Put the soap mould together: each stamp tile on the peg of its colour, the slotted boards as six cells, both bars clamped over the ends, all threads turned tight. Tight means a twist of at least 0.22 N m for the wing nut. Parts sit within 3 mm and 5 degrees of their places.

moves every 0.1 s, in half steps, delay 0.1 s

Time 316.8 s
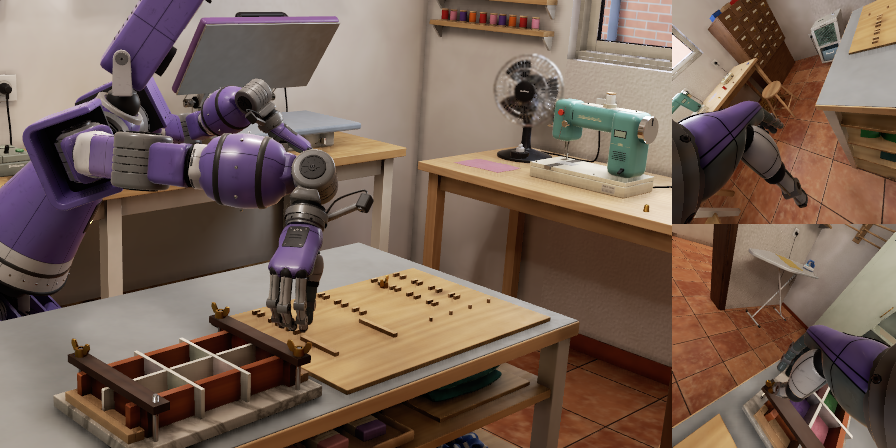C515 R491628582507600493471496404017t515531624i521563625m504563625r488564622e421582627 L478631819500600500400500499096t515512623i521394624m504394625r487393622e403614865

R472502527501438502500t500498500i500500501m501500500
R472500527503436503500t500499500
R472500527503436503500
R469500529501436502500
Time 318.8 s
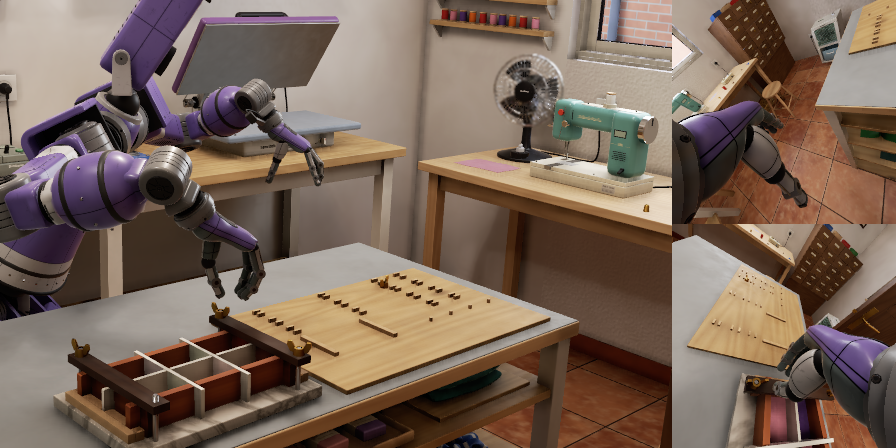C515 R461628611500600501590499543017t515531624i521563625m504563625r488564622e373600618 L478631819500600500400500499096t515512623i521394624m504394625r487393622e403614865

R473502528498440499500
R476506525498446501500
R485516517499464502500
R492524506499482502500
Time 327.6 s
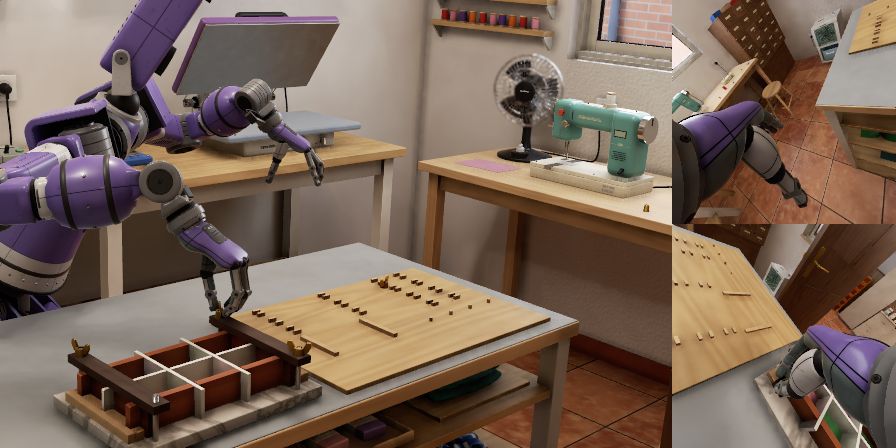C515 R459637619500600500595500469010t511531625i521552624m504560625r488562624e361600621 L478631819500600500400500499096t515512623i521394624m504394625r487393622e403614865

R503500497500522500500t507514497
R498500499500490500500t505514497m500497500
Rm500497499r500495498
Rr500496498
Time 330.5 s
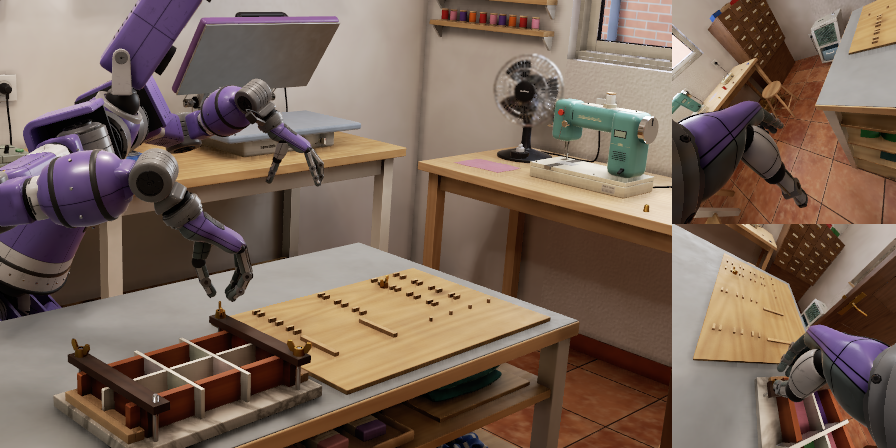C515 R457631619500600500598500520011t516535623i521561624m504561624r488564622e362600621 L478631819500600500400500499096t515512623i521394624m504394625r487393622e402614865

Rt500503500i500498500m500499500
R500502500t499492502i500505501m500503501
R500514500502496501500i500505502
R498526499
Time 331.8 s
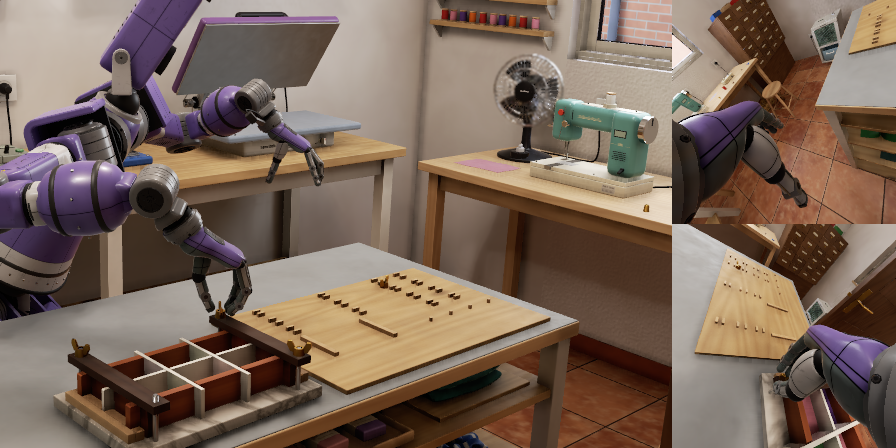C515 R457638619500600500598500520012t515533624i521560626m504560625r488561622e361600621 L478631819500600500400500499096t515512623i521394624m504394625r487393622e402614865

R504500499500540500500t500503501m501500500
R504500499500548500500t500502499i500497499m500498499r500494500e493498502
R504500499498550499500t501508497i500495498m500497498
R506500500498548499500t501507497r500497499
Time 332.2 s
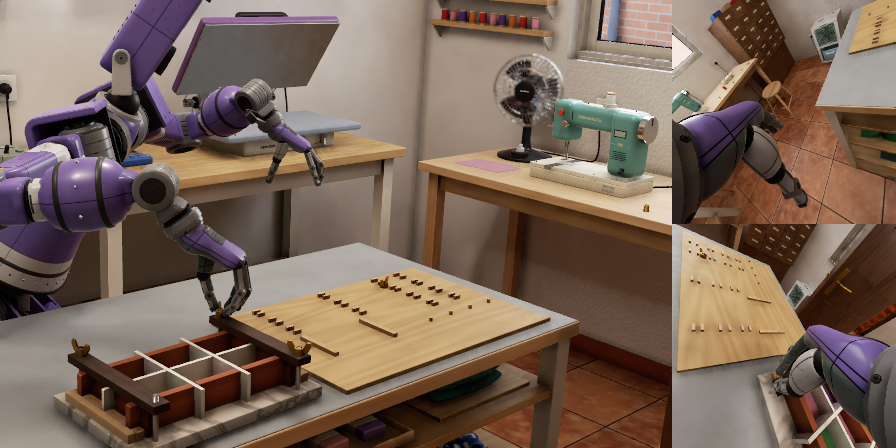C515 R458637619500600500600500492008t514534624i521555625m504560626r488557623e360599621 L478631819500600500400500499096t515512623i521394624m504394625r487393622e403614865

R505500497500548500500t502509497m500497499r500495498
R505500497500546500500t504514496i499497499r500493497
R503500497500544500500t506519494i499496498m500497499e516500496
R504500495500534500500
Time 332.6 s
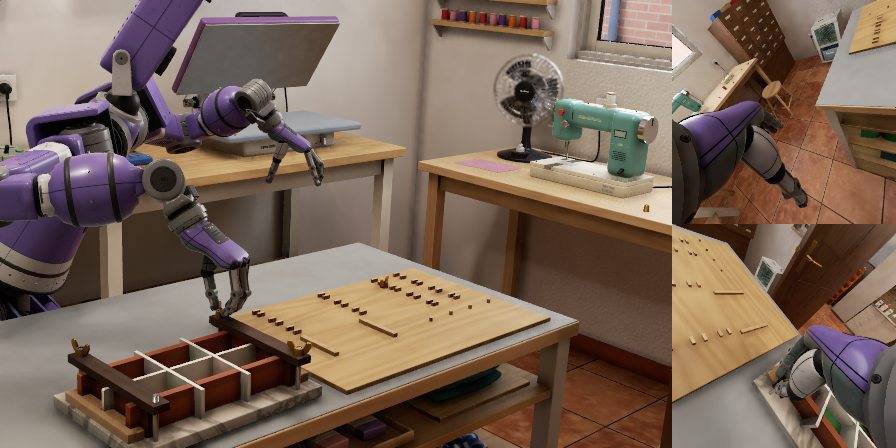C515 R459637619500600500592500461009t511531624i520551623m504559625r487561624e362598621 L478631819500600500400500499096t515512623i521394624m504394625r487393622e403614865

R500500500500492500500t508519494r501492497
hold
R498500499t508518494r501492496
hold
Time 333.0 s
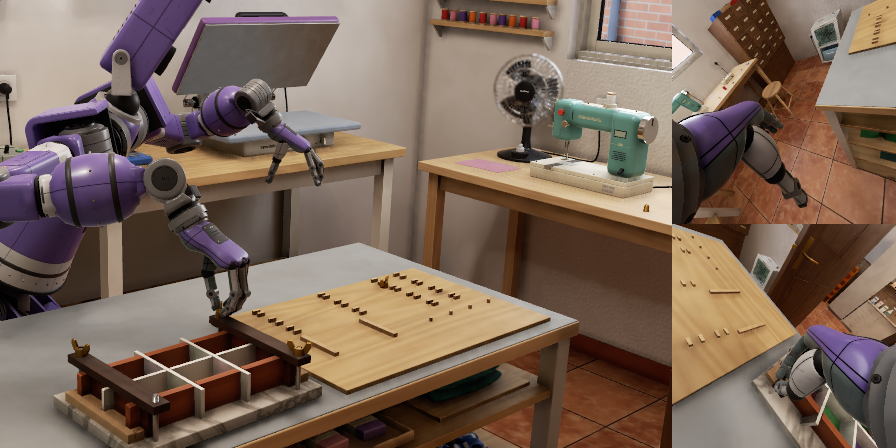C515 R459637619500600499592500462006t513533624i520548622m504559625r488560623e362598620 L478631819500600500400500499096t515512623i521394624m504394625r487393622e403614865

hold
R500500500500492500500t505512496m500497499r500495498
R500500500500484500500t501503499m500499500r500498500
R498498501500476500500t500499500i500501500m500501500r500501500
R498498501500472500500t500498500i500502500m500502500r500502500
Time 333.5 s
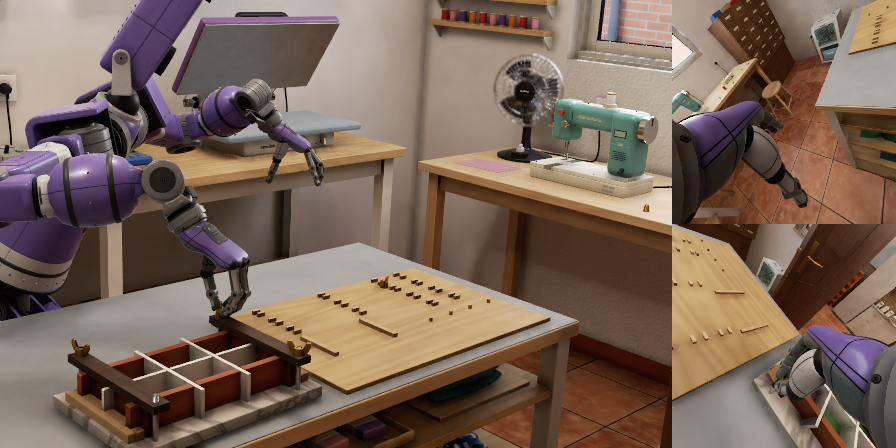C515 R459637619500600499595500467006t513533624i520548622m504560625r487560623e361598621 L478631819500600500400500499096t515512623i521394624m504394625r487393622e403614865

R498490501500476500500t500498500i500503500m500502500r500503500
R498480501500484500500t500497500i500503500m500503500r500504500
R498474501500492500500t500494500i500509502m500506500r500508500
R498474499t501495501i500512503r500506499
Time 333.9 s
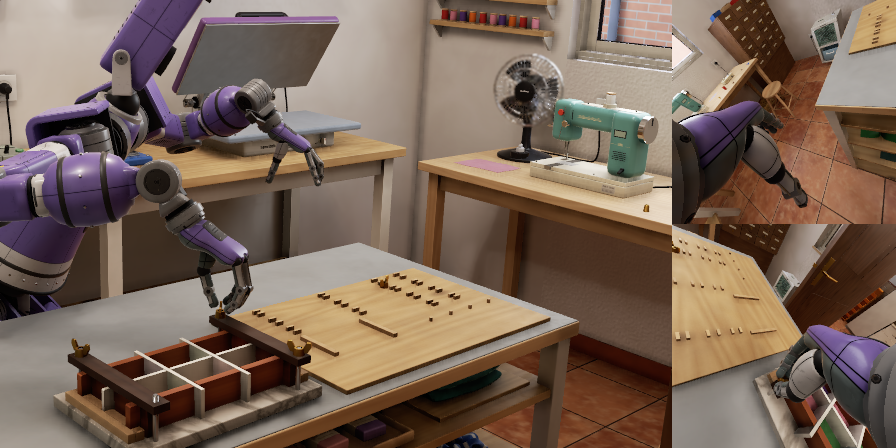C515 R458635619500600499599500483011t513531624i520551622m503562626r487563623e360598621 L478631819500600500400500499096t515512623i521394624m504394625r487393622e403614865

R500484500i501512503
Rt502499501i501508502r500500499
Rt501500500
Ri500502500
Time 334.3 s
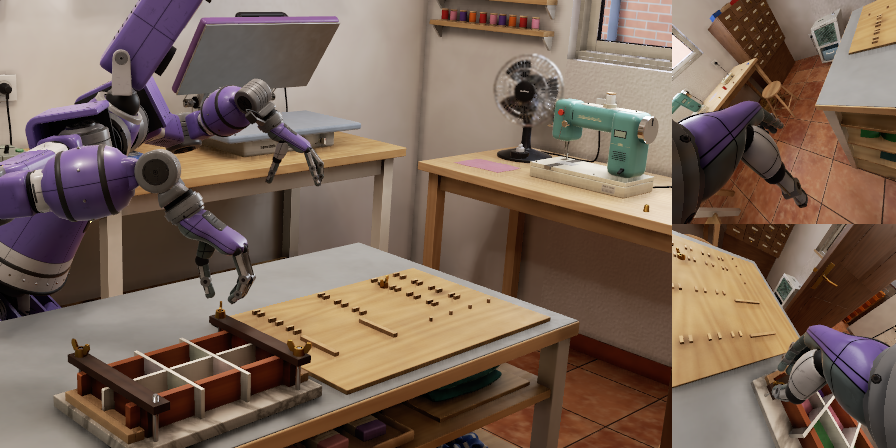C515 R458632619500600499599500485025t514526625i521565625m503567626r487569622e361598621 L478631819500600500400500499096t515512623i521394624m504394625r487393622e403614865

R500498500i500502500m501501500
R503488503500498500500t500494500i500507500m501507500r500506500
R510478509500496500500t500489500i500512500m500512500r500511500
R530486533500486500500
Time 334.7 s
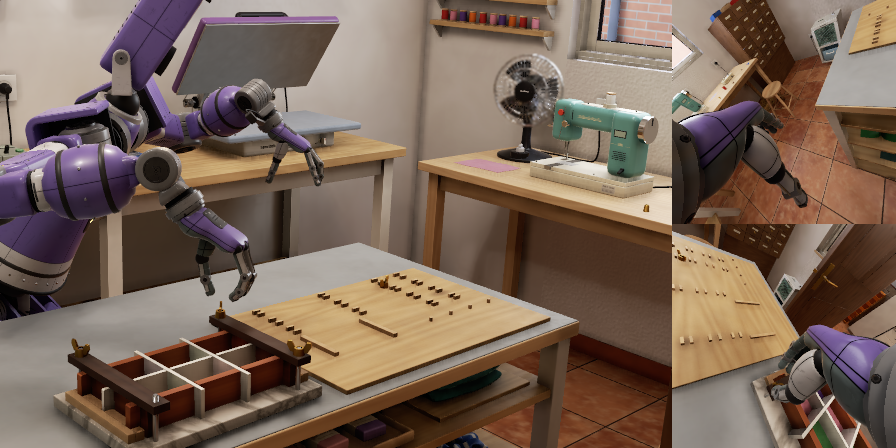C515 R458630620500600499599500486033t514523625i521570626m504571626r487571621e361598621 L478631819500600500400500499096t515512623i521394624m504394625r487393622e403614865

R549502562500478500500
R568512584500468500500
R576516592500464500500
R577520595500464500500
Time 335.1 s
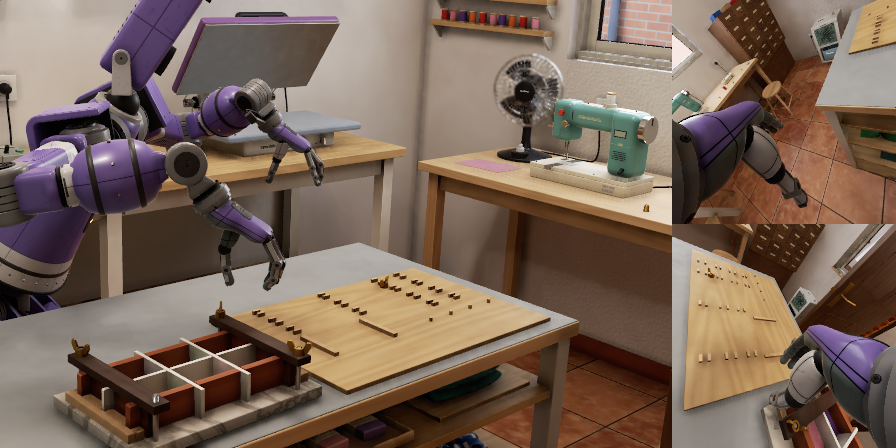C515 R469631633500600499600500503049t514515625i521578625m504579626r487579621e371595618 L478631819500600500400500499096t515512623i521394624m504394625r487393622e403614865

R579520597502464501500
R580518599502464499500
R579518597501464498500
R579518597501464498500e607488518
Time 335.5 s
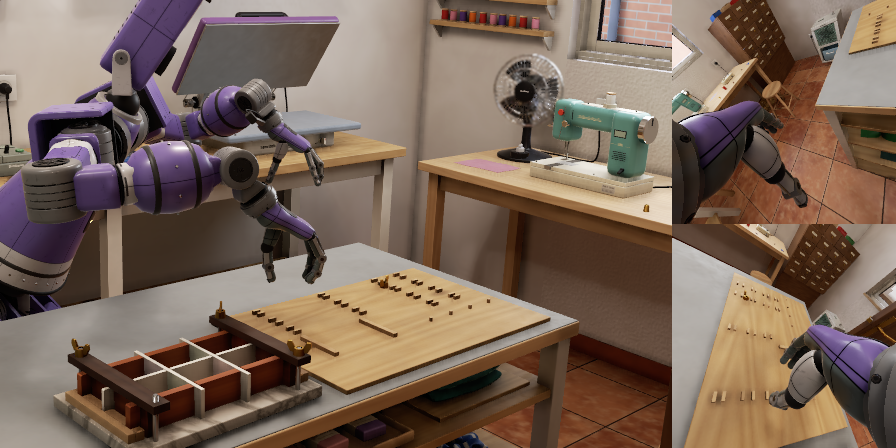C515 R486635653500600500596500529049t514515625i521578625m504579626r487579621e391592617 L478631819500600500400500499096t515512623i521394624m504394625r487393622e403614865

R579518597500464500500e609488527
R577518595501464498500e607490534
R577520595501464498500
R579516595501464498500
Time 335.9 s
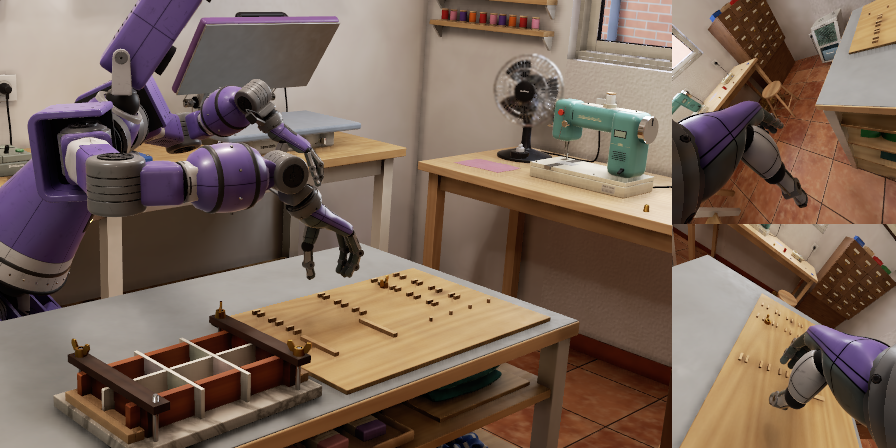C515 R502639674500600500585500553049t514515625i521578625m504579626r487579621e414590623 L478631819500600500400500499096t515512623i521394624m504394625r487393622e402614865

R579516595500464500500
R581518598500464500500
R579518595501464498500
R571518587501466498500e585514590
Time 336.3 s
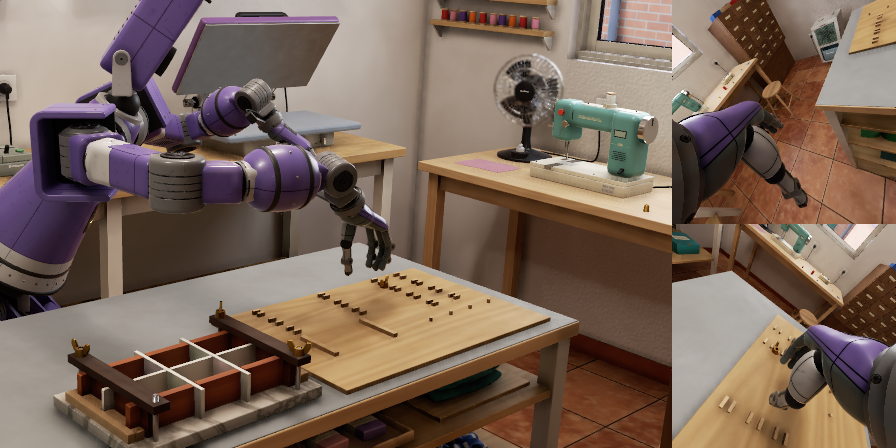C515 R518642694499600500568501573049t514515625i521578625m504579626r487579621e437592637 L478631819500600500400500499096t515512623i521394624m504394625r487393622e403614865

R562514576501472498500e573512589
R544510556501480498500e551508570
R530508535501486498500
R515502515
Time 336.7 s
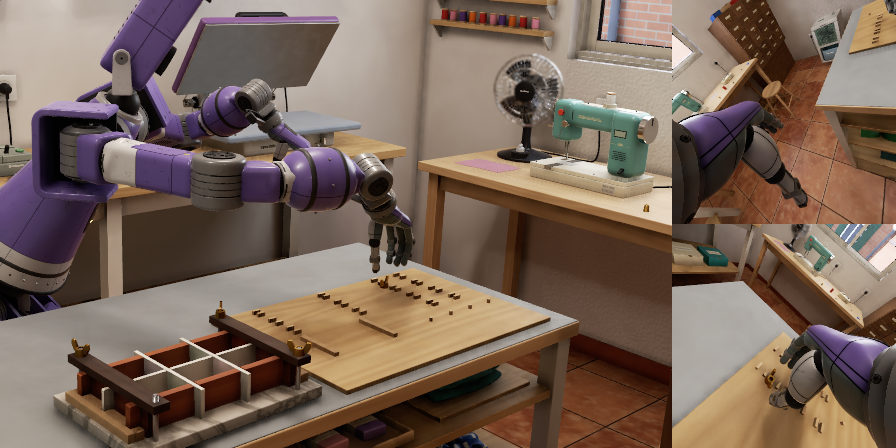C515 R529645708499600500553500585049t514515625i521578625m504579626r487579621e451594655 L478631819500600500400500499096t515512623i521394624m504394625r487393622e403614865

R505500505
hold
hold
R500510500
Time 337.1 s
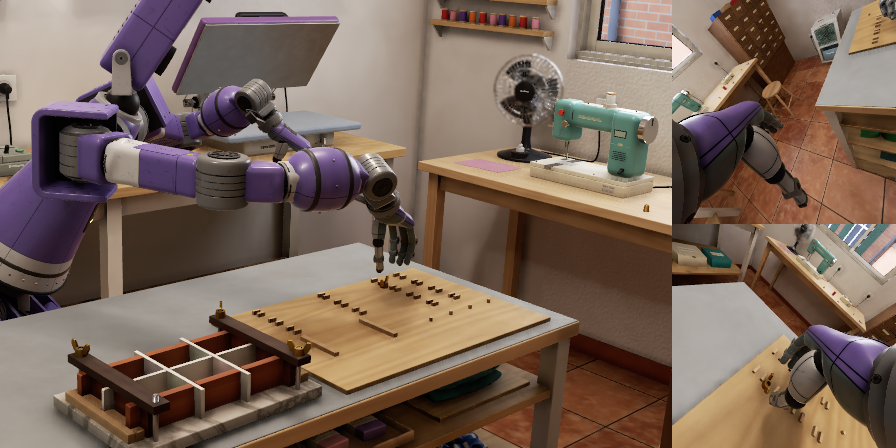C515 R530645709500600500552500586049t514515625i521578625m504579626r487579621e453595658 L478631819500600500400500499096t515512623i521394624m504394625r487393622e403614865

R500522500500502500500
R500532500
R500534500
R500528500
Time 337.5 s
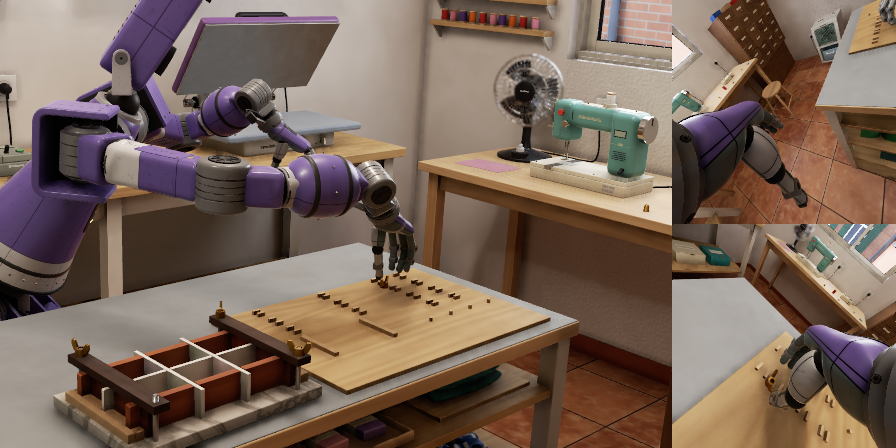C515 R530650709500600500553500585049t514515625i521578625m504579626r487579621e453597658 L478631819500600500400500499096t515512623i521394624m504394625r487393622e403614865

R500520500
R500512500
hold
hold
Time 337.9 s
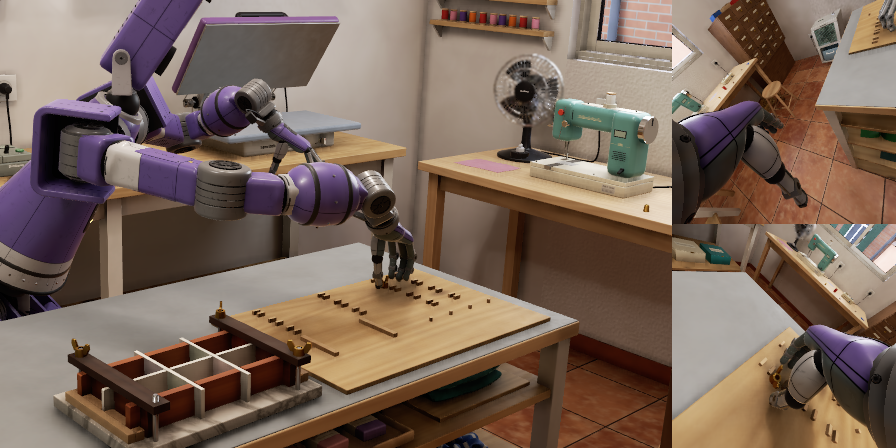C515 R530654709500600500553500585049t514515625i521578625m504579626r487579621e453599658 L478631819500600500400500499096t515512623i521394624m504394625r487393622e403614865

hold
Rt501507500i500494500m500494500r500495500
Ri500489500m500488500r500489500
Rt500507500i500489500m500488500r500488500
Rt500505500i500495500m500494500r500495500
Rt500503499i500499499m500501499r500495500
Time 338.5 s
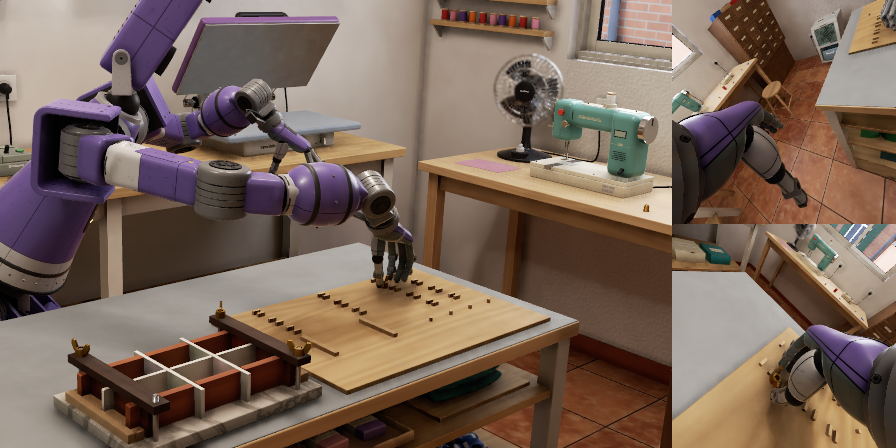C515 R530654709500600500553500585034t515521625i521570626m504569626r487570622e453599658 L478631819500600500400500499096t515512623i521394624m504394625r487393622e403614865

Rt501508498i500497499m500501499r500497500
Rt501511497i500494498m500499499
Rt501511498i500492499
Ri499491498m500498499r500499500
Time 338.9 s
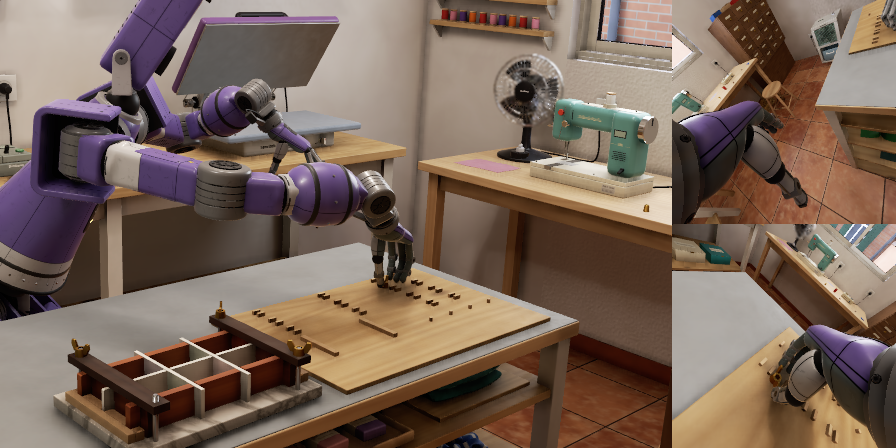C515 R530654709500600500553500585032t515523624i521571625m504568625r487565621e453599658 L478631819500600500400500499096t515512623i521394624m504394625r487393622e403614865

Ri499490498
Rm500498500r500499500
Rt502510498
hold
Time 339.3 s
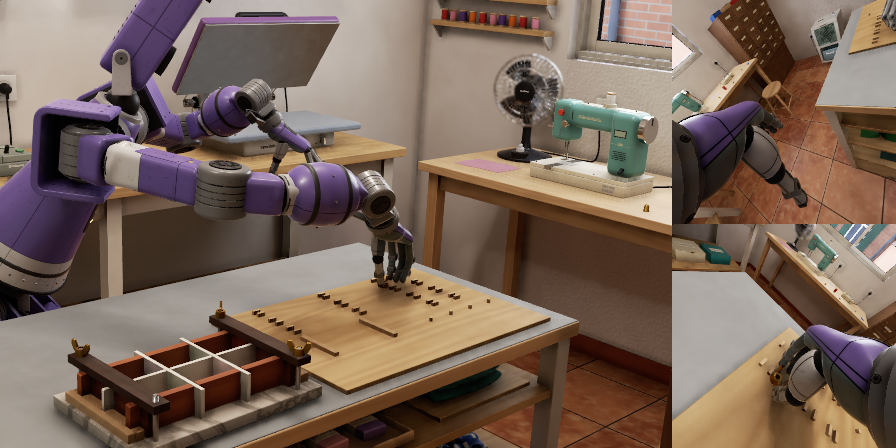C515 R530654709500600500553500585030t515524624i521571626m504566624r488564621e453599658 L478631819500600500400500499096t515512623i521394624m504394625r487393622e403614865

R500492500
R500476500
R500464500
R500464500
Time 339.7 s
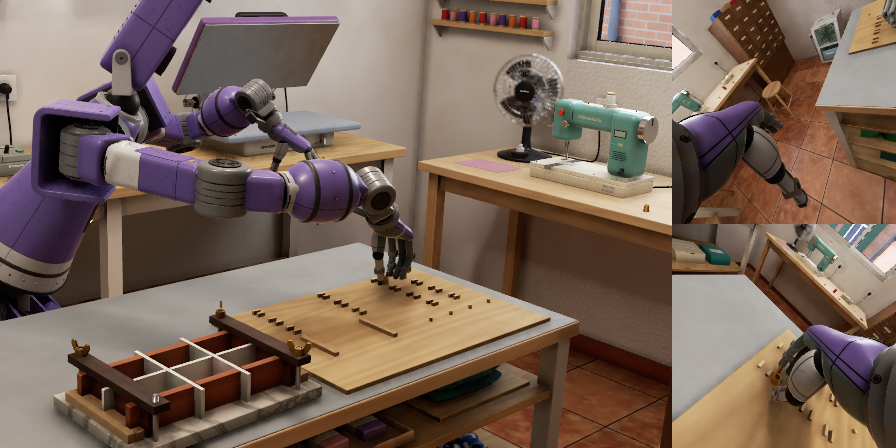C515 R530650709500600500553500585029t515524624i521571626m504565624r488564621e453598658 L478631819500600500400500499096t515512623i521394624m504394625r487393622e403614865

R500474500
hold
R500496500
hold
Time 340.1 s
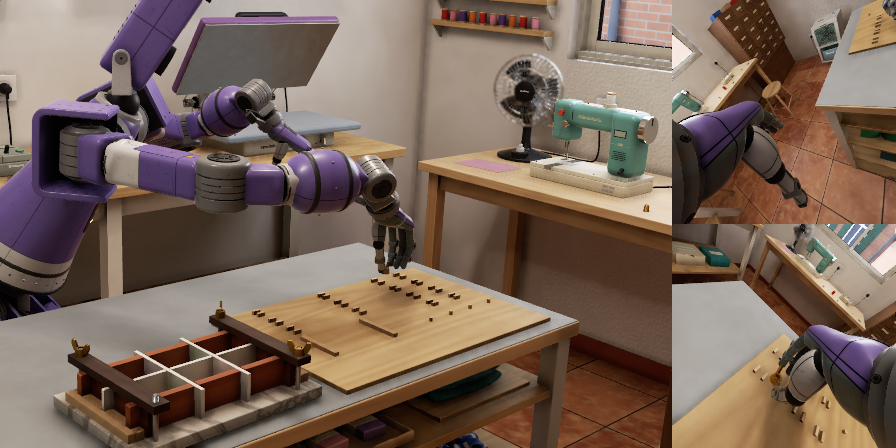C515 R530646709500600500553500585029t515524624i521571626m504565624r488564621e453596657 L478631819500600500400500499096t515512623i521394624m504394625r487393622e403614865

hold
B499499500
B495495500
B488489500
B481483500
B476477500
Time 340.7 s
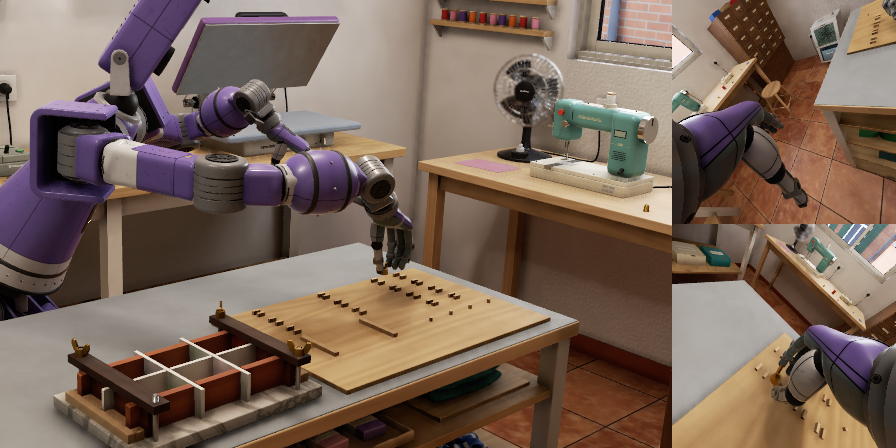C515 R529646708500600500553500585029t515524624i521571626m504565624r488564621e451596656 L477631818500600500400500499096t515512623i521394624m504394625r487393622e400614863

B471472500
B467469500
B463466500
B461463500
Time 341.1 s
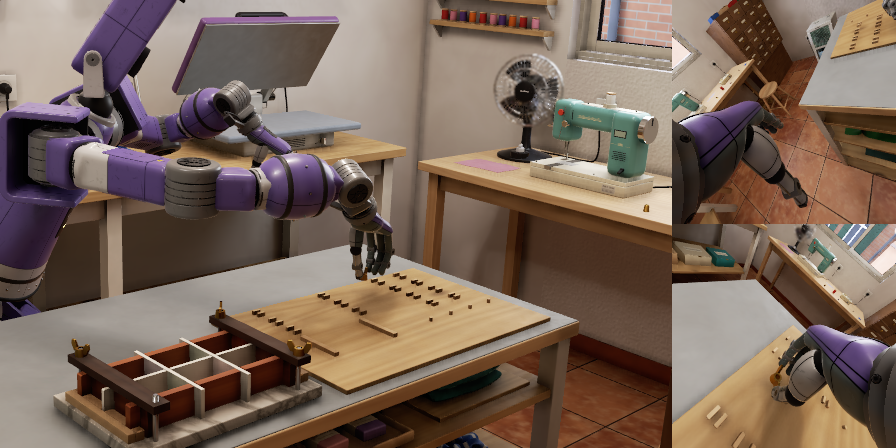C515 R517646697500600500553500585029t515524624i521571626m504565624r488564621e439596645 L465631807500600500400500499096t515512623i521394624m504394625r487393622e389614852

B461463500
B460462499
B461463499
B463465500
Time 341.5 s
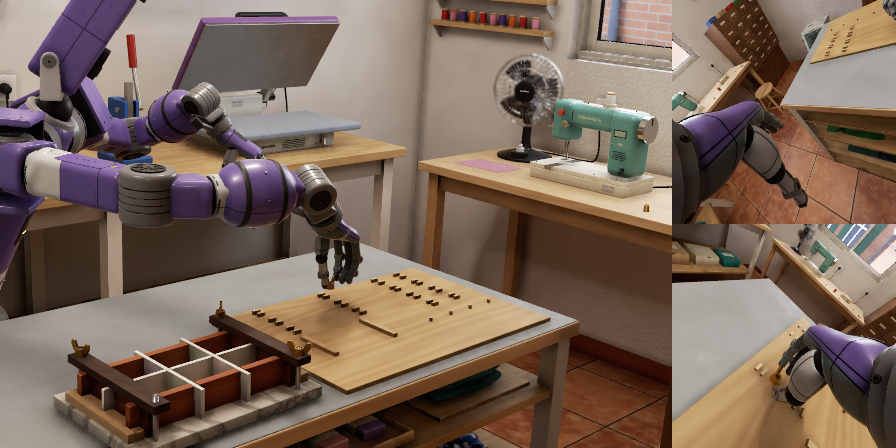C515 R501646681500600500553500585029t515524624i521571626m504565624r488564621e423596629 L449631791500600500400500499096t515512623i521394624m504394625r487393622e373614836

R500500500 B467469500
B470472500
B475476500
B481482500
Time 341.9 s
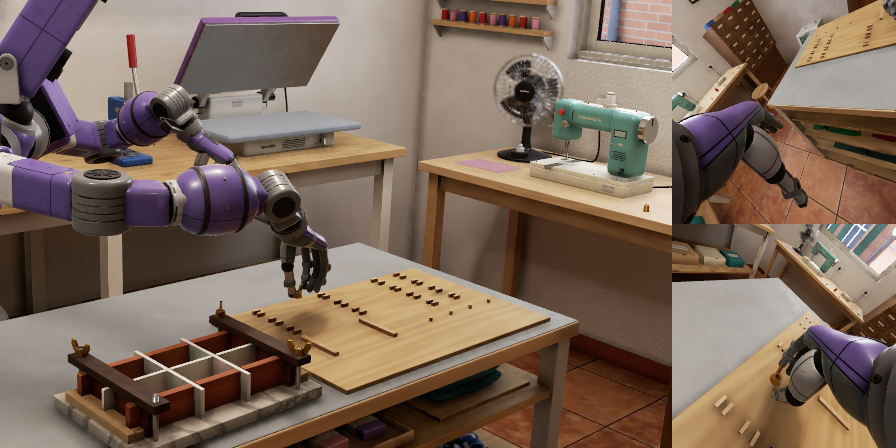C515 R486646667500600500553500585029t515524624i521571626m504565624r488564621e409596615 L434631777500600500400500500096t515512623i521394624m504394625r487393622e359614823

B487488500
B493494500
hold
hold
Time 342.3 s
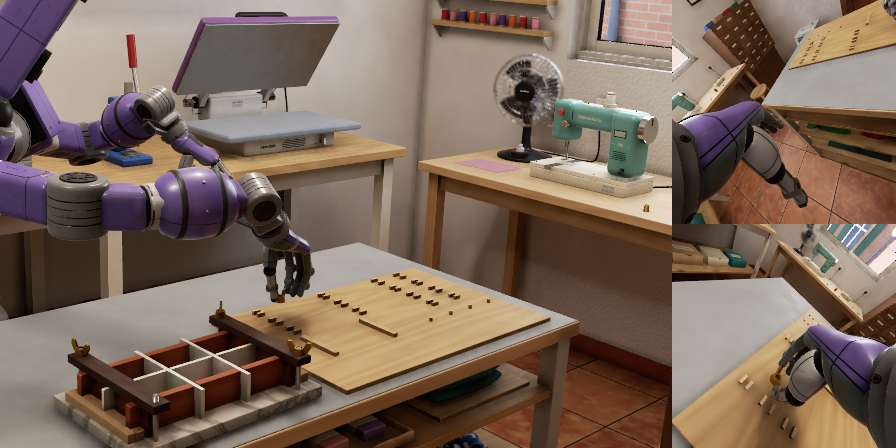C515 R480646661500600500553500585029t515524624i521571626m504565624r488564621e403596610 L428631771500600500400500500096t515512623i521394624m504394625r487393622e353614817

R502498501
R500482500
R499462498
R496440491500506500500
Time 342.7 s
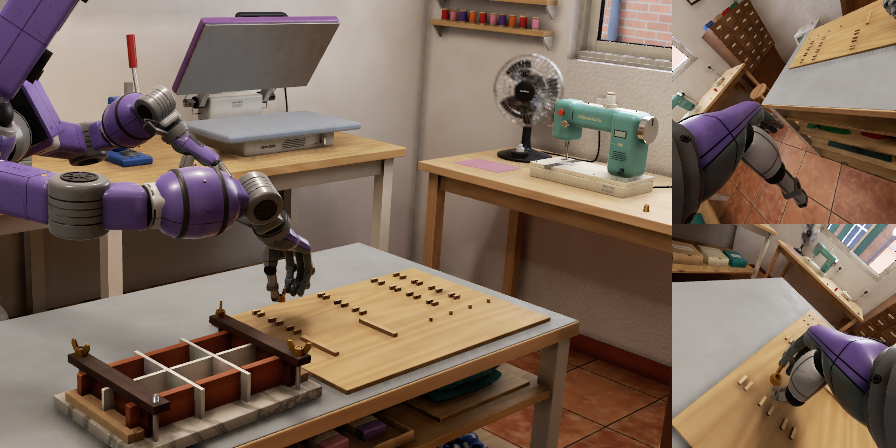C515 R480645662500600500553500585029t515524624i521571626m504565624r488564621e403596610 L428631772500600500400500500096t515512623i521394624m504394625r487393622e353614817

R495426482500512500500
R487428457500528500500
R480446432500544500500e451458436
R475470412500556500500
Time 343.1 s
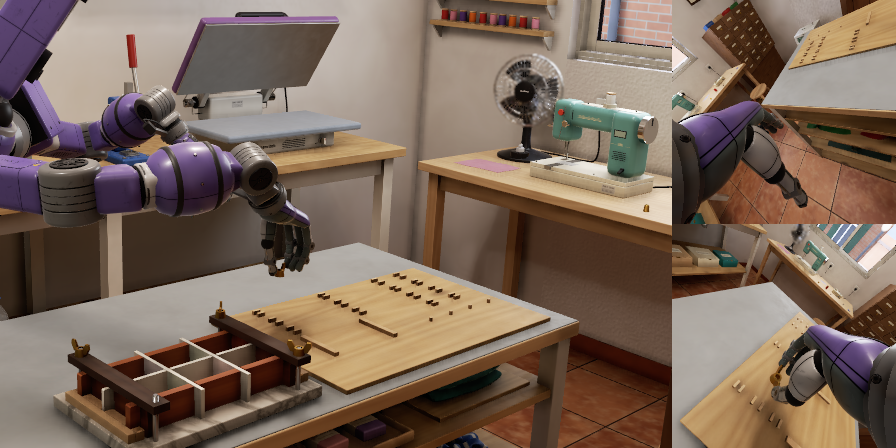C515 R479631657500600500561500579029t515524624i521571626m504565624r488564621e400589605 L428631772500600500400500500096t515512623i521394624m504394625r487393622e353614817

R471488403502562501500
R471500403501564502500
R470500400499566502500t503509499i500489498
R469500402499566502500
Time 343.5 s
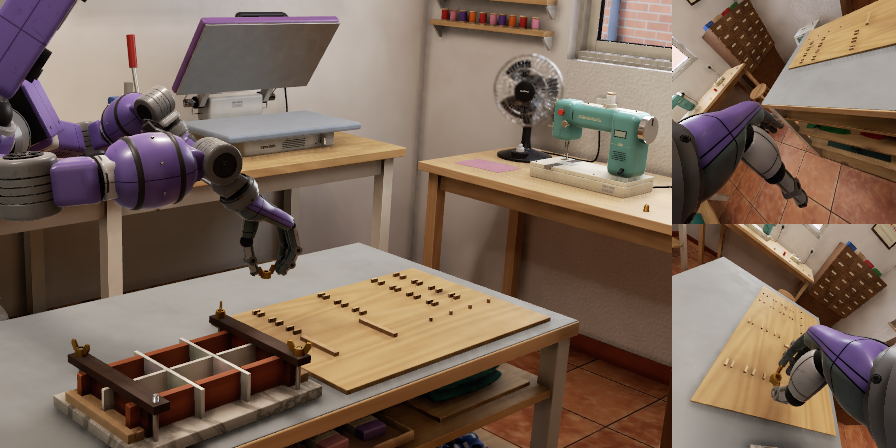C515 R474627638500600500588500547029t515524624i521571626m504565624r488564621e387584591 L428631772500600500400500500096t515512623i521394624m504394625r487393622e352614817

R471500398500568500500
R472500401500566500500e454494470
R471500403500564500500t501511498i499491498e461492477
R471500403499564502500
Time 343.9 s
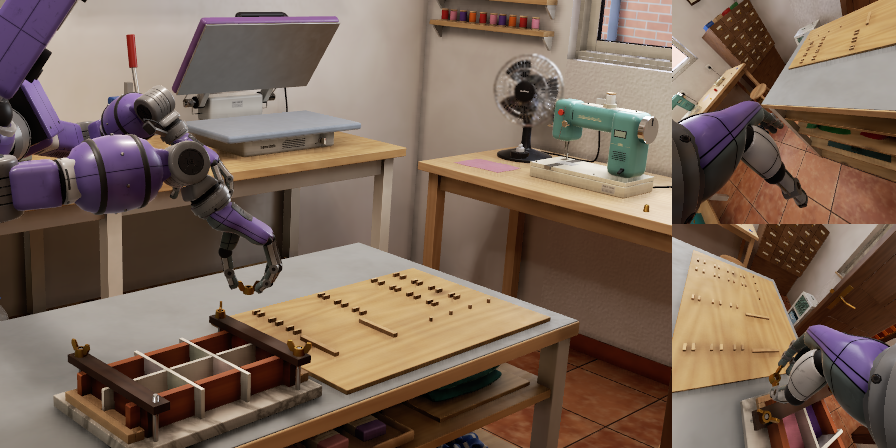C515 R467628617500600500600500501030t516523625i522570626m504565624r488564621e376584582 L428631772500600500400500500096t515512623i521394624m504394625r487393622e353614817

R472500401499566502500
R471500403498564499500
R472500401498564499500
R471500398499566502500
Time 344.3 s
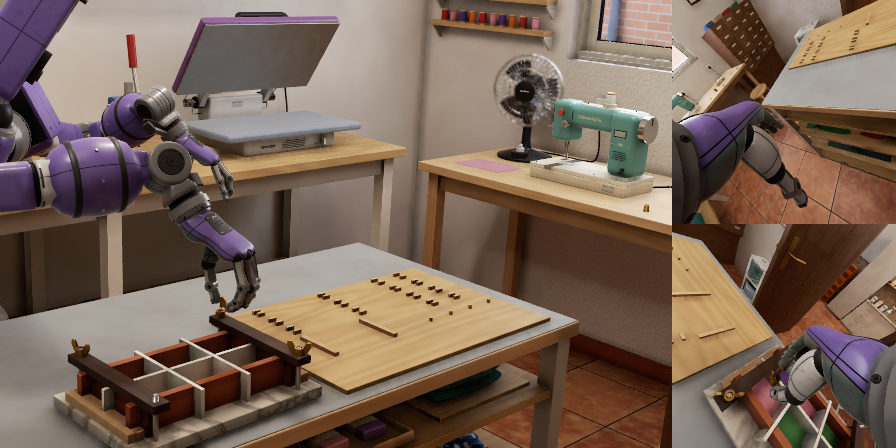C515 R462628597500600500590500457030t516523625i521571626m504565624r488564621e369584578 L428631772500600500400500500096t515512623i521394624m504394625r487393622e353614817

R472502401499566502500
R471502403499566502500e500496500
R472502401498566501500e503492503
R473500403498564499500
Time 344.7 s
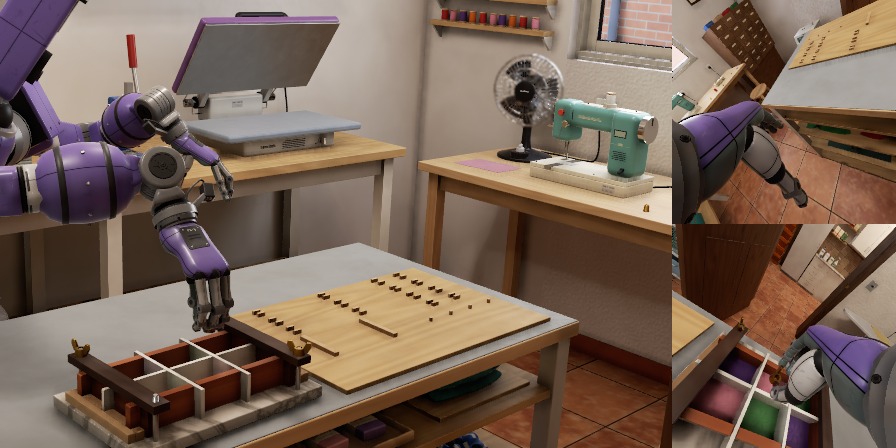C515 R456628576500600501560501420030t516523625i521571626m504565624r488564621e367585577 L428631772500600500400500500096t515512623i521394624m504394625r487393622e353614817

R472502401500564500500
R471500403500564500500
R472502401499566502500
R474502408498562501500
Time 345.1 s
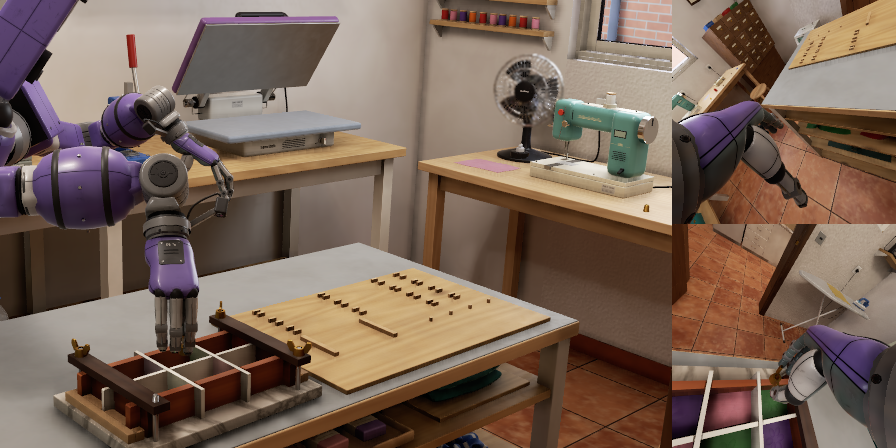C515 R450628555500600501518501402030t516523625i521571626m504565624r488564621e369585578 L428631772500600500400500500096t515512623i521394624m504394625r487393622e353614817

R477506419498554501500
R484516446498536501500
R494524476500516500500e518502511
R500518494500504500500
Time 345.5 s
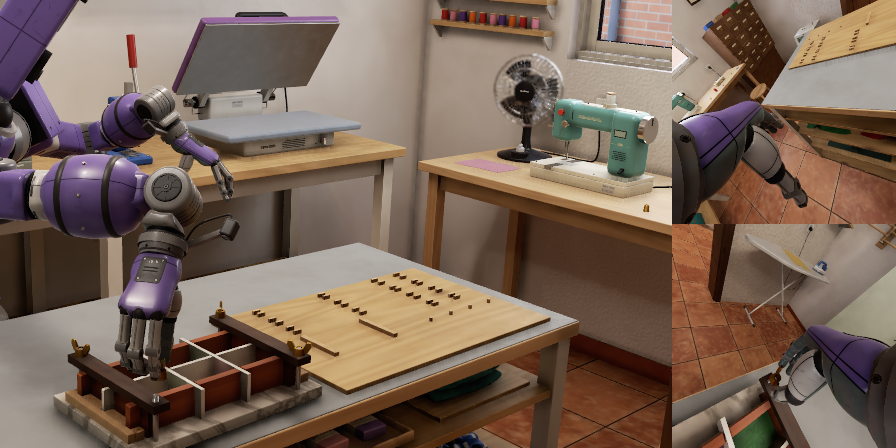C515 R445629539500600500480500402030t516523625i521571626m504565624r488564621e377585583 L428631772500600500400500500096t515512623i521394624m504394625r487393622e353614817

hold
hold
hold
hold
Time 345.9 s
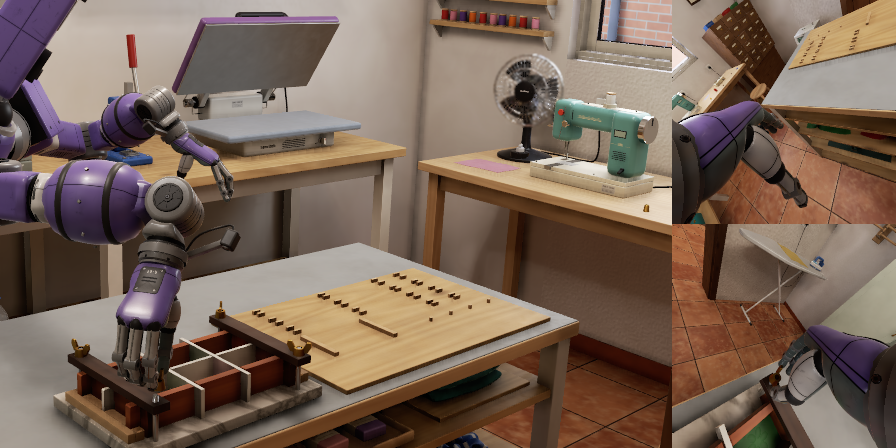C515 R445632538500600500478500402030t516523625i521571626m504565624r488564621e377585583 L428631772500600500400500500096t515512623i521394624m504394625r487393622e352614817

R498504499
R496508499t500510498
R494510498
R496510499
R498512499
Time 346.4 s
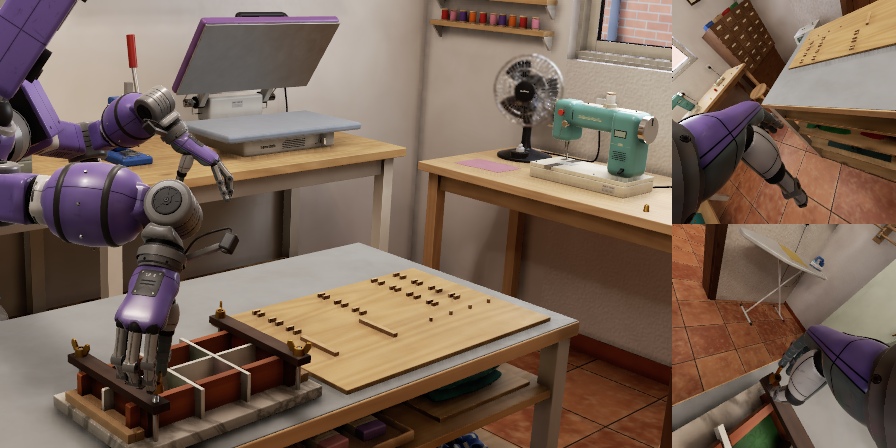C515 R444633538500600500478500402030t515523625i521571626m504565624r488564621e377586582 L428631772500600500400500500096t515512623i521394624m504394625r487393622e352614817

R500512500
R500510500
hold
hold
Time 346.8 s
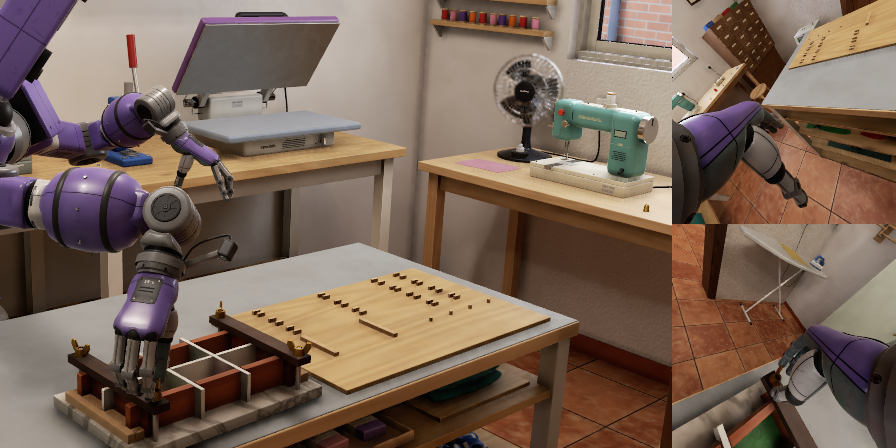C515 R444635537500600500478500402030t515523625i521571626m504565624r488564621e376586582 L428631772500600500400500500096t515512623i521394624m504394625r487393622e353614817

Rt502509498
Rt501504499i500496499
Rt500499500i500501500
Rt500499500m500501500r500501500
Rt500498500i500501500m500502500r500502500
R500502500500496500500t500498500i500502500m500503500r500503500
R501502498500472500500t500496500i500504500m500505500r500505500
R501502498501442498500t500494500i500507500m500510501r500511500
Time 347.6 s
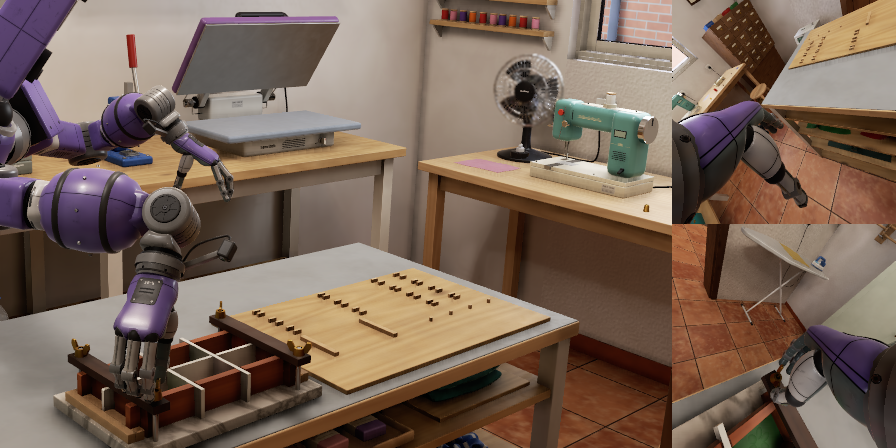C515 R444635538500600500481500402035t514521624i521574626m504567624r487566621e376587582 L428631772500600500400500500096t515512623i521394624m504394625r487393622e352614817

R499500496501414498500i500503500r500511500
R499500496500398500500t501498500
R502502494500390500500m500502500
R506502493501390498500
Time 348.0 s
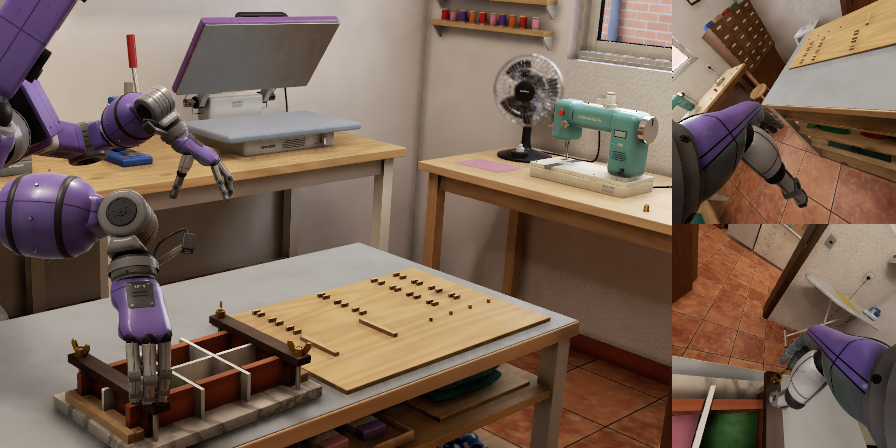C515 R444636537499600500542500409046t515516624i521578626m504576625r487578621e361589574 L428631772500600500400500500096t515512623i521394624m504394625r487393622e352614817

R510502493501394498500
R512502495501404498500
R511500497501428498500e512496501
R507498498501464498500
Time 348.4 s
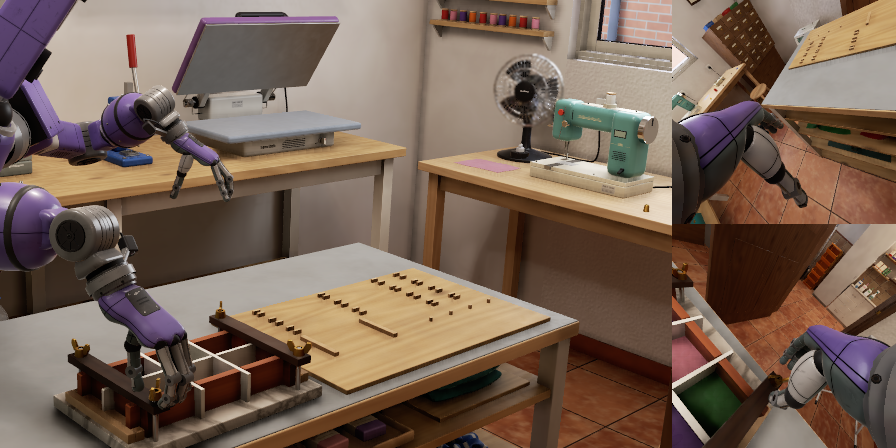C515 R446636536499600500591500459046t515516624i521578626m504577625r487578621e355591572 L428631772500600500400500500096t515512623i521394624m504394625r487393622e352614817

R502498499501488498500
R500502500
hold
hold
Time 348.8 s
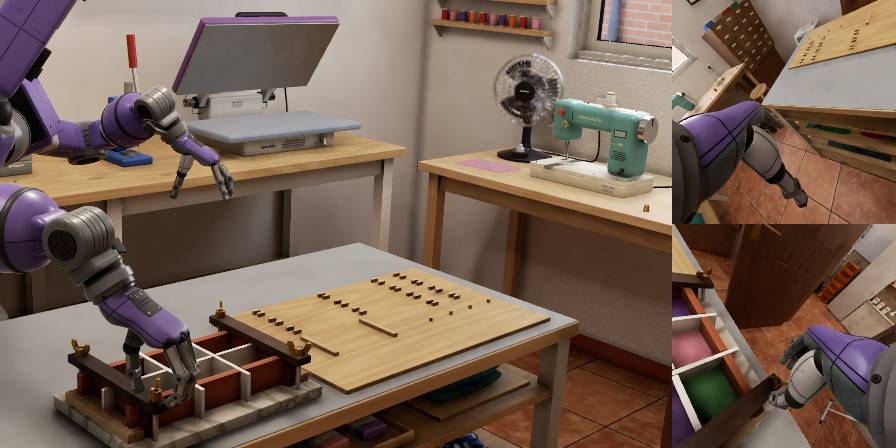C515 R447636536500600500595500468046t515516624i521578626m504577625r487578621e356590573 L428631772500600500400500500096t515512623i521394624m504394625r487393622e352614817

R511502511
R523502523
R531502523
R530500513
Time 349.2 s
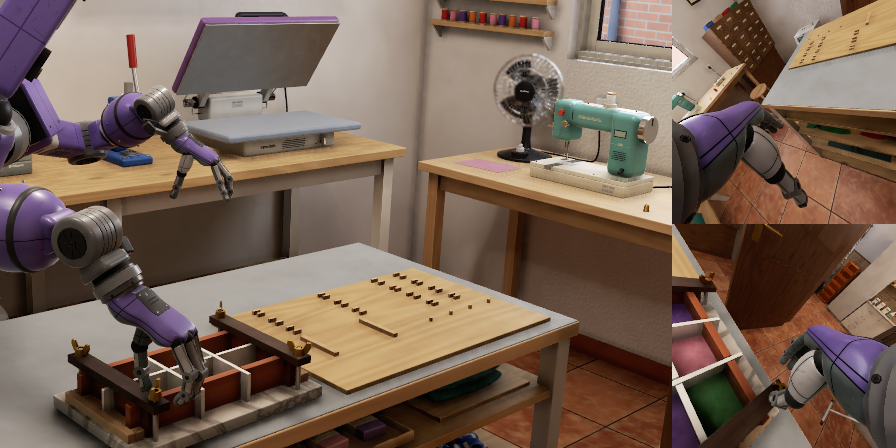C515 R450636539500600500595500468046t515516624i521578626m504577625r487578621e357590573 L428631772500600500400500500096t515512623i521394624m504394625r487393622e352614817

R529500500
R529500492
R525500484t501504500
R519500476t501506500
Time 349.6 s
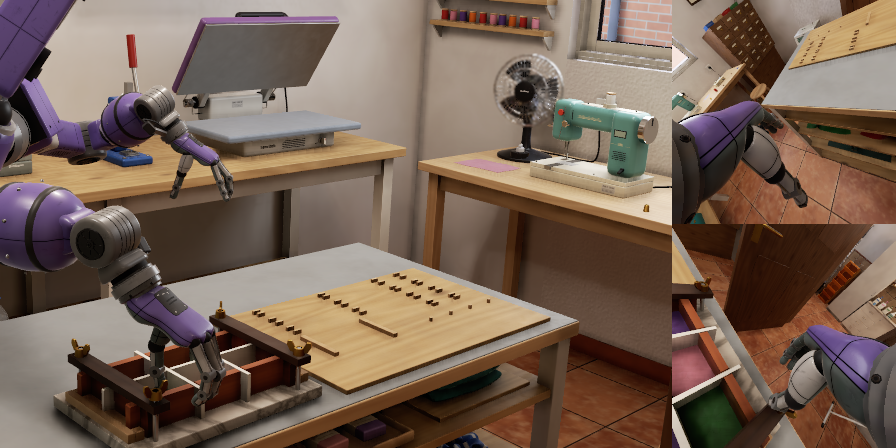C515 R455636538500600500595500468050t515512625i521578626m504577625r487578621e364590575 L428631772500600500400500500096t515512623i521394624m504394625r487393622e352614817

R508500471
R500500469t499507499
R489502472t498506499
R480502476t497504499
